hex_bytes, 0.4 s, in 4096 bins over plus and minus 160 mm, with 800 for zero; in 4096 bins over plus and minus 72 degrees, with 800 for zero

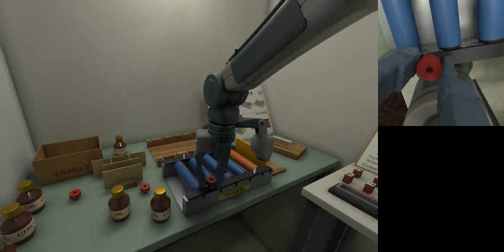R 83 300 378, 1 100 1, 100 -1 2, 28. Base. Camera 377, 1 34 94, 100 -3 0

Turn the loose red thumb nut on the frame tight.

7837CA81A8047FFCF6CD2800800800
